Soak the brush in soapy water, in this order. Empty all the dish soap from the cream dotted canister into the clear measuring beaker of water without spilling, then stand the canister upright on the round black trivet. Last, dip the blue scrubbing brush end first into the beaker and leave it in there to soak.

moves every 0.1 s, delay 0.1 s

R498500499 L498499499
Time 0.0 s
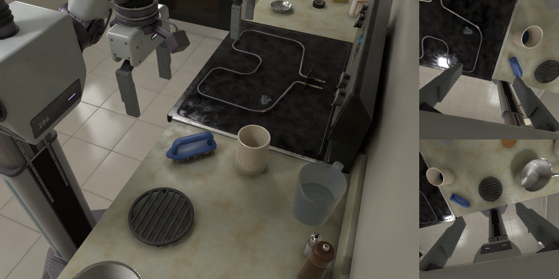C547 R471601373500600500461500408104e408538361 L520623471500600500461500408104e463552494

L498499500
L500502505500501499500
L502505514499503498500
L504510523497505497500
R498499501 L505516530496507496500e494510529
L505523535495508494500e491513535
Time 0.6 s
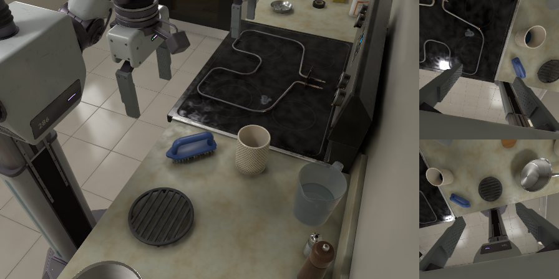C547 R471602372500600500461500408104e408538361 L522627479503600497456499410104e461555504

L504529535494510493500e490520541
L503537531493512493500e490528545
L502545524491513491500e490536547
L500551513489515490500e489543547
L498555499487516489500e489550544
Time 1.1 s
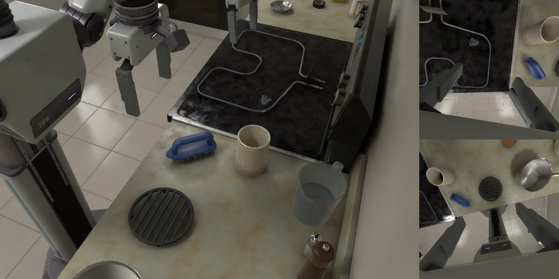C547 R471601373500600500461500408104e408538361 L524647495514597481438494422104e453572529

L496555484486516488500e491556539
L494553468484515487500e493559532
L494546454483514486500e495560525
L493538443483512485500e498563518
L493528437483509485500
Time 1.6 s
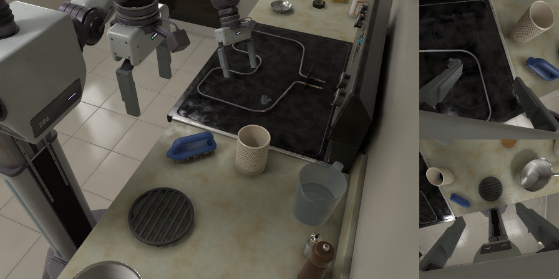C547 R471601373500600500461500408104e408538361 L523675480526582450417493445104e449603544

L494519435483506485500
L495510438484503487500
L495503445486500489500e504547496
L495499455488499492500e505534494
L496496465490498494500
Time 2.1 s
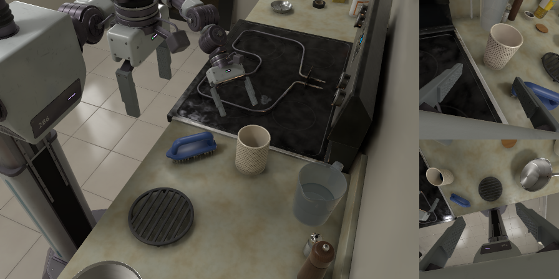C547 R471601373500600500461500408104e408539361 L521683447539557428412500452104e452629544

L496496476493498496500
L497497487496499498500
hold
hold
hold
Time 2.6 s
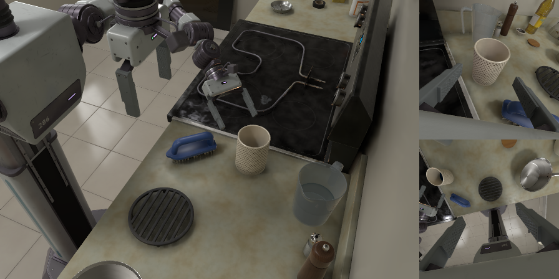C547 R471601373500600500461500408104e408539361 L520682438543548424413500451104e452635543

hold
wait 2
L498498499
L497498499
hold
hold
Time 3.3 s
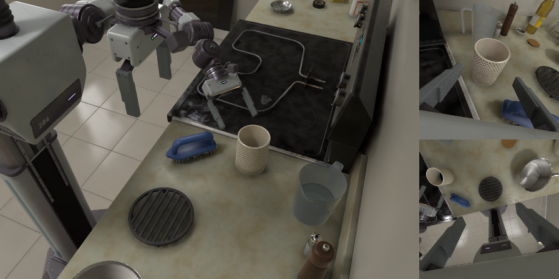C547 R471601373500600500461500408104e408539361 L520682438543548424413500451104e452635543

L499499499
L501501495
L505504489
L511509480
L515513472
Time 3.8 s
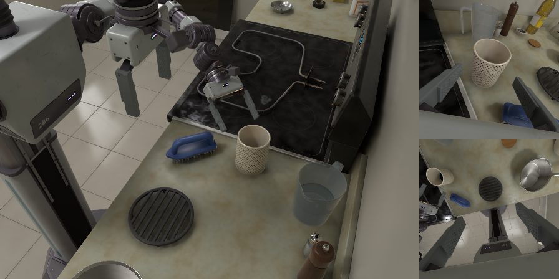C547 R471601373500600500461500408104e408539361 L523684434543548424413500451104e455643539

L515516469
R498500499 L514516470
L510514475
L508510481
L506508486
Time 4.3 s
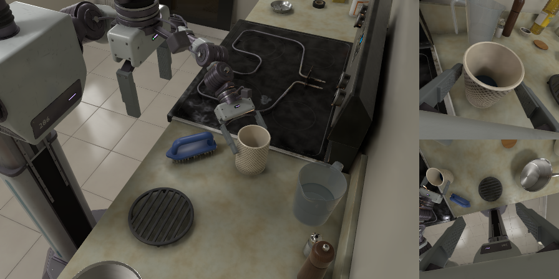C547 R471602372500600500461500408104e408538361 L531692420543548423413500451104e463659525

L504506490
L501503494
L500500497
hold
L498499500500500499476
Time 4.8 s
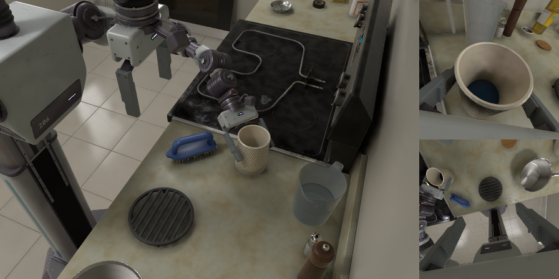C547 R471601373500600500461500408104e408538361 L533694417543548424413500451104e464661522

hold
L499498500500500500500
L499498499
hold
hold
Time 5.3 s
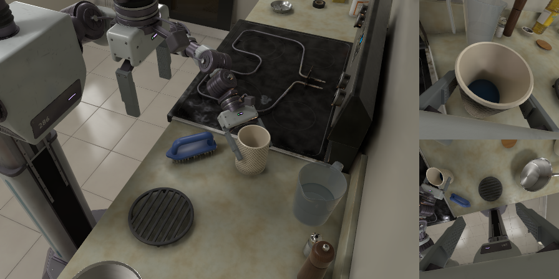C547 R471601373500600500461500408104e408539361 L532694417543548424413500451094e464661522

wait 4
L499498499
hold
hold
hold
L499491500
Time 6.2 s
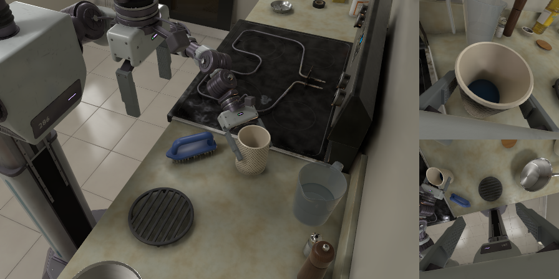C547 R471601373500600500461500408104e408538361 L533694417543548424413500451094e464661522

L499483500
L499472498
L499465494499500500500
L500459489499499500500
L501458484499498501500e519487487
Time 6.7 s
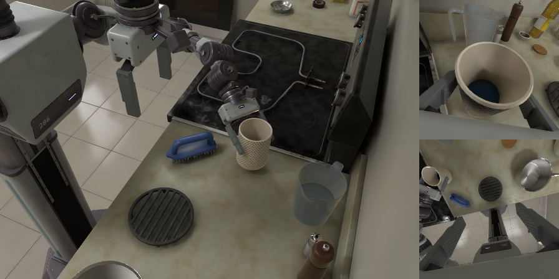C547 R471601373500600500461500408104e408538361 L533683416543548424413499451094e469656521

L503457477498497501500e523489479
L504460471498497502500e526490472
L505466463498497502500
L506473458498497502500
L506484454498497502500
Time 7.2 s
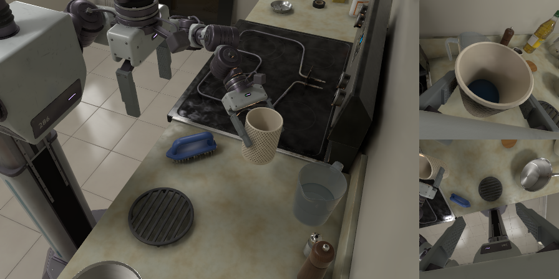C547 R471601373500600500461500408104e408538361 L536663401545548425416495446094e483651504

L506490452498497502500
L506495451498497502500
L506498452497497503500
L505501451495498506500
L505504451493499508500
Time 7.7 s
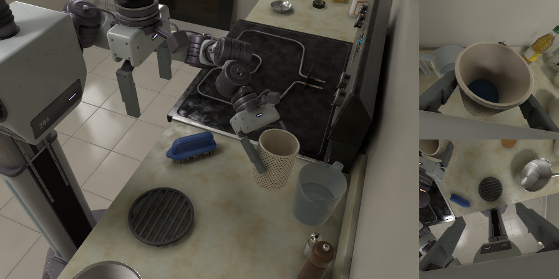C547 R471601372500600500461500408104e408538361 L541660375547547425419488442094e490653479

L504507454491499509500
L503509460491499510500
L501507472493499508500
L500503483495500505500
L499501494
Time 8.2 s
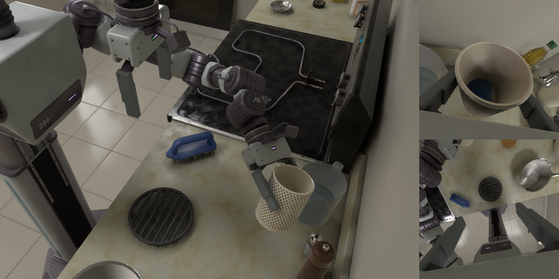C547 R472602372500600500461500408104e408538361 L544664354540544420424468444094e490656463

L499499500499500501500
hold
hold
L499497500498500501500
L501494502497500504500
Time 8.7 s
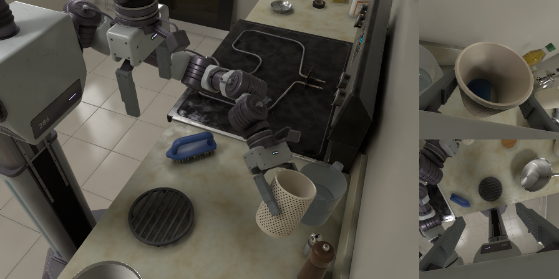C547 R471601372500600500461500408104e408538361 L544665353539543419424466445094e489657463

L503491505494500508500
L506488507491500511500
L507488508489500513500
L507487508488499514500
L507488507488499514500
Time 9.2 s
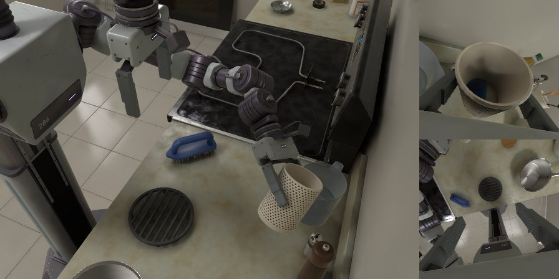C547 R471601372500600500461500408104e408538361 L548661356532537413432444452094e490656464

L506490506489500513500
L504492504490500512500
L502493503491500511500
L501494502491500510500
L501495503491499510500
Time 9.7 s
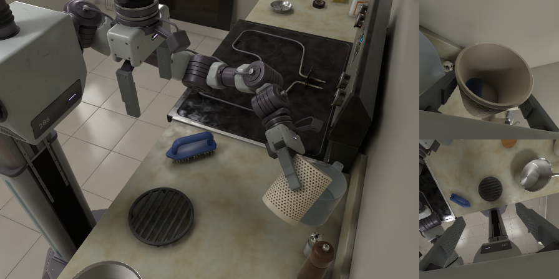C547 R472601372500600500461500408104e408538361 L551657359525526407448422465094e489657464

L501495503491499511500
L501494503491500510500
L501495502491500510500
L501495502491500511500
L501495502491500511500
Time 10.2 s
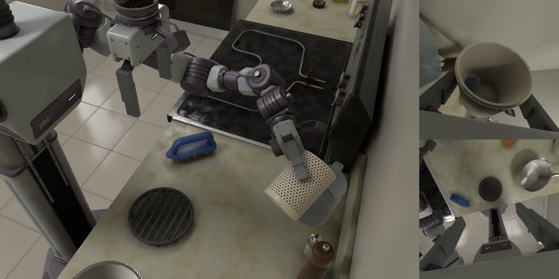C547 R471601373500600500461500408104e408538361 L553655360521515403465409479094e488660463

L501494503491500511500
L501495503491500510500
L502494503491500510500
L502494503491500511500
L503494503491500511500
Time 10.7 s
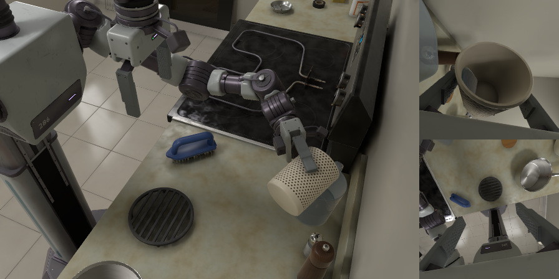C547 R471601373500600500461500408104e408538361 L555654362519502402484401495094e487661461

L503494504491500511500
L503494505491500511500
L504494506490500512500
L506493506488500514500
L507492507487500515500
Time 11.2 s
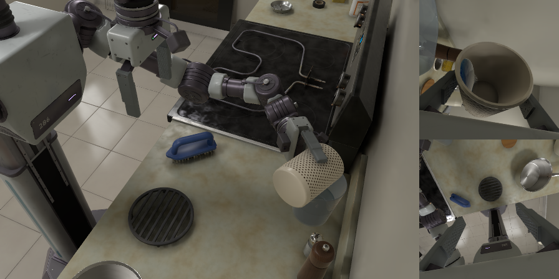C547 R471601372500600500461500408104e408538361 L558652365520489403506401513094e486662459

L507492507488499515500
L508492508488499515500
L508492508488500515500
L508492509487500514500
L508492509488500514500
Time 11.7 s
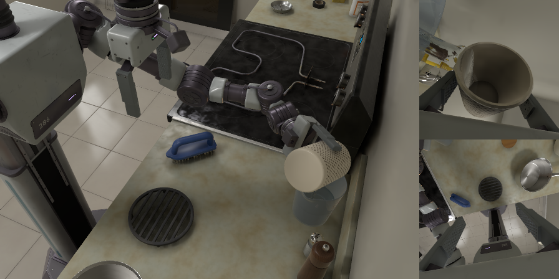C547 R471601373500600500461500408104e408538361 L564649369526473407532412535094e486662456

L508492508489500514500
L507491507490500512500
L503494505492500509500
L501495503495500505500
L499496502498500502500
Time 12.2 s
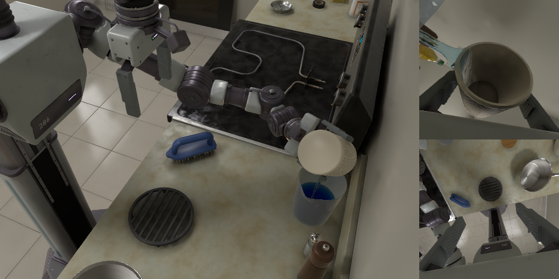C547 R472601373500600500461500408104e408538361 L569646373532463413549428549094e486661454

hold
L496497500
hold
hold
hold
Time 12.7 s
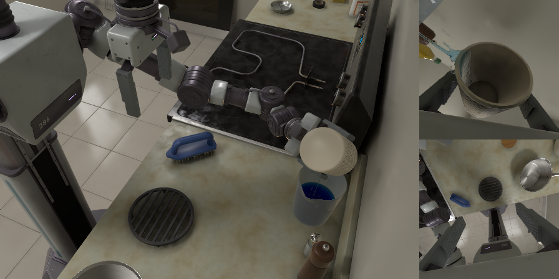C547 R471601373500600500461500408104e408538361 L569646374533462413550429550094e486661454

hold
L495497500
L494496500
hold
hold
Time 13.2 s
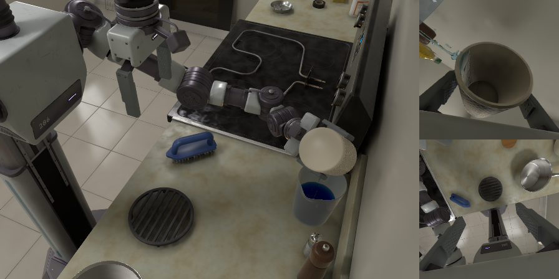C547 R472601373500600500461500408104e408538361 L569646374533462413550429550094e485663454

hold
hold
hold
hold
hold
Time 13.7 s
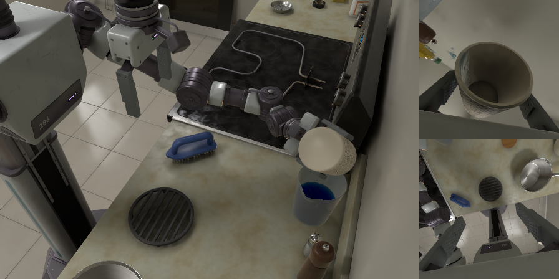C547 R472601372500600500461500408104e408538361 L569646374533462413550429550094e485662454

hold
hold
hold
hold
hold
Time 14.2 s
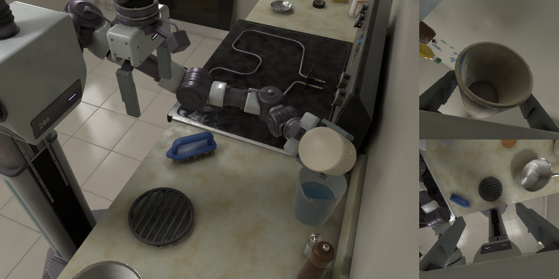C547 R471601373500600500461500408104e408538361 L569646374533462413550429550094e485662454

hold
hold
hold
hold
hold
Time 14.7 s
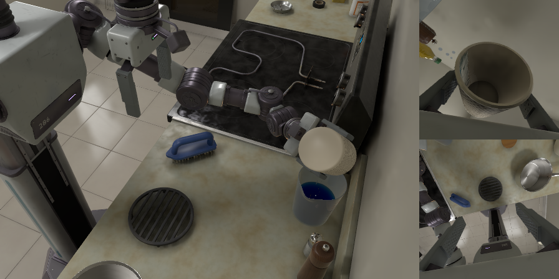C547 R471601373500600500461500408104e408538361 L569646374533462413550429550094e485662454

hold
hold
hold
hold
hold
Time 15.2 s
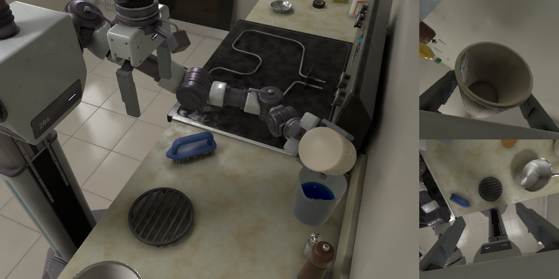C547 R471601372500600500461500408104e408538361 L569646374533462413550429550094e485662454

hold
hold
hold
hold
hold
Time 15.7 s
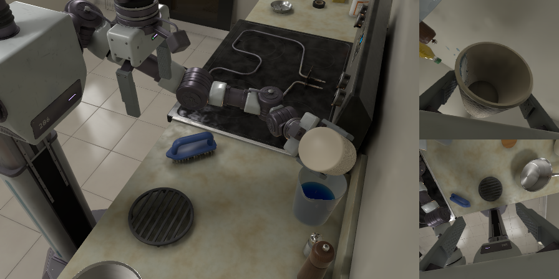C547 R471601372500600500461500408104e408538361 L569646374533462413550429550094e485662454

hold
hold
hold
hold
hold
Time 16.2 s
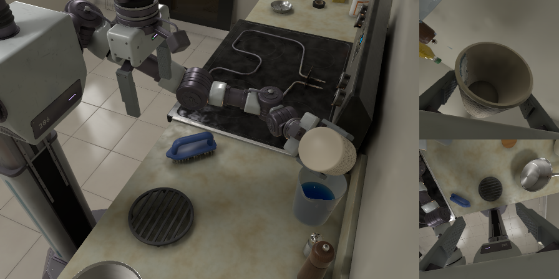C547 R471601373500600500461500408104e408538361 L569646374533462413550429550094e485662454

hold
hold
hold
hold
hold
